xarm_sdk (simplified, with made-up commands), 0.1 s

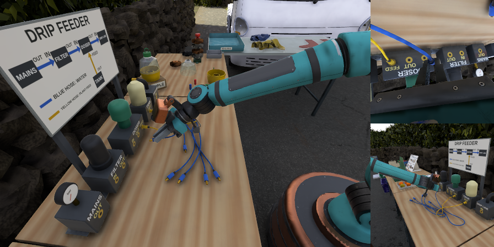R 890 -162 864, 77 23 -59, -28 96 1, 13. Camera 760 292 1308, 3 -77 -64, -100 -1 -4
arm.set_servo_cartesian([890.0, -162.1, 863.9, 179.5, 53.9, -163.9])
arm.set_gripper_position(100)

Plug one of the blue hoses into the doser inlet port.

arm.set_servo_cartesian([903.5, -159.1, 859.4, 180.2, 53.9, -174.8])
arm.set_gripper_position(0)
